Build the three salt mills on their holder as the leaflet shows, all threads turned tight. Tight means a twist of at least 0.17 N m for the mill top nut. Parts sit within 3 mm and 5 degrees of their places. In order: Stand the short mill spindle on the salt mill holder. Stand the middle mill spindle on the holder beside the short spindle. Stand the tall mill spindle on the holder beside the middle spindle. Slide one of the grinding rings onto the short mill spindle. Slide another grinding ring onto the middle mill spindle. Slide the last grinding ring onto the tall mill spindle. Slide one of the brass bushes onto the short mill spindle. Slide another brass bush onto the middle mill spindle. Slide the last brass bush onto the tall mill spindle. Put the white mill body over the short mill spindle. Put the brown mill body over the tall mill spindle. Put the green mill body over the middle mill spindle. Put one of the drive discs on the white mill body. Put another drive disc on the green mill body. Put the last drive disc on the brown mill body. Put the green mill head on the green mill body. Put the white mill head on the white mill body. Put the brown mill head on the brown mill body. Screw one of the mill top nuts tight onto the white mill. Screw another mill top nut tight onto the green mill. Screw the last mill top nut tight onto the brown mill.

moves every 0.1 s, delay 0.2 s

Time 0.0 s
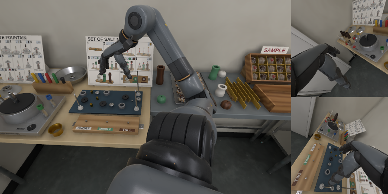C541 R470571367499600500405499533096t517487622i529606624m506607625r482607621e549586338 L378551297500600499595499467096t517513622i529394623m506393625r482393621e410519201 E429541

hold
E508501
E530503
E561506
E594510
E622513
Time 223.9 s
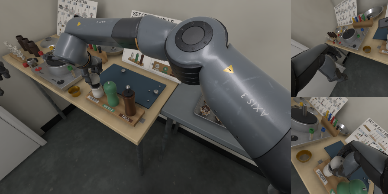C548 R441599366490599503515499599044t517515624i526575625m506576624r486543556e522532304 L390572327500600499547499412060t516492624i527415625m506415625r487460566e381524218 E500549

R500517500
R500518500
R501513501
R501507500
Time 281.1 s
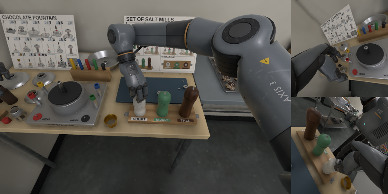C548 R493599340500600500533500405017t517529623i525563625m506563625r486543556e548534311 L390572327500600499547499412060t516492624i527415625m506415625r487460566e381524218 E500549

R501501500500554501500t501511497i500495498m500494498
R501501500500554501500t501513496i500494498m500493498
R501501499500554501500t501514496i499493498
R501501499500554501500t501515496m500492497
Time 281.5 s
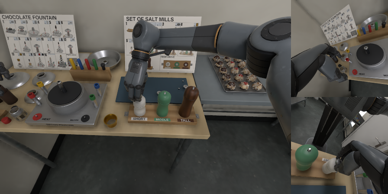C548 R493599340500600500454500411017t517529623i525563624m506563624r486543556e567534311 L390572327500600499547499412060t516492624i527415625m506415625r487460566e381524218 E500549

R500500499500553500500
R500500499500553500500
R499501499501553501500t502514496
R499500500501540502500
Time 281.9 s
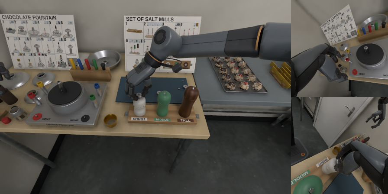C548 R493599340500600500404500472017t517530623i525563624m506562625r486543556e585528303 L390572327500600499547499412060t516492624i527415625m506415625r487460566e380524218 E500549

R500499500500518501500
R500500500t501513496m500493497 L499500500
Rt501510497i500495498m500494498
Rt501508498i500496499m500496499
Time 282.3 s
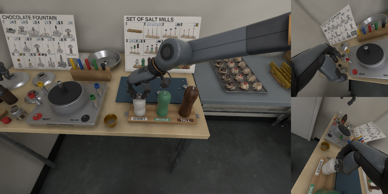C548 R493599340499600500404499527017t517530623i525563624m506562624r486543556e588516298 L390572327500600499547499412060t516492624i527415625m506415625r487460566e381524219 E500549

Rt500504499i500498499m500498499 L501500500
Rt500501500i500500501m500500499
Rt500499500i500501500m500501500
Rt500499500i500502500m500502500
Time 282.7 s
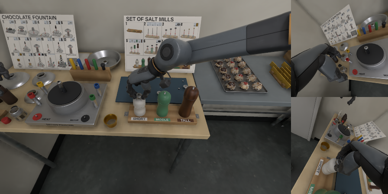C548 R493599340499600500404499527018t517529623i525563624m506563625r486543556e588516297 L390572327500600499547499412060t516492624i527415625m506415625r487460566e381524218 E500549

R501500500501486500500t500498500i500502500m500502500
R501500500501464500500t500497500i500503500m500503500e502532513
R501501501500451500500t500495500i500504500m500506500r500499504 L500500500
R500501502499447500500t500497500i500504500r500497506
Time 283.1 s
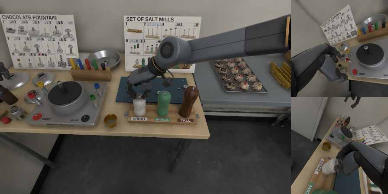C548 R493599340500600501401500512022t517527623i525565624m506565624r486543556e589519298 L390572327500600499547499412060t516492624i527415625m506415625r487460566e381524219 E500549

R500500501500446500500r500497507 L499500501
R499499500500446500500i500502500r500499506 L499500500
R499500500500447500500r500500504
R499500500500447500500r500501503
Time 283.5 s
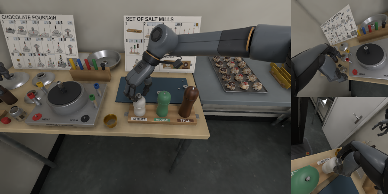C548 R494599340499600500422499437031t517523623i526570624m506571625r487540563e581532306 L390572327500600499547499412060t516492624i527415625m506415625r487460566e381524218 E500549

R499500500501446499500
R500500500501446499500e449498504
R499499500501446499500
R499499500502446499500
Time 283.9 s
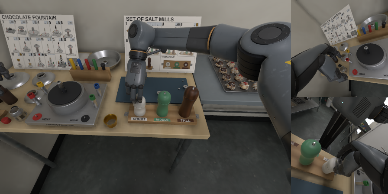C548 R493599340497600500492499400031t517523623i526570624m506571625r487540566e560537312 L390572327500600499547499412060t516492624i527415625m506415625r487460566e381524218 E500549

R499500500502446499500
R499499501502447499500e476480493
R499499501502447499500e481470490
R499499500502446499500
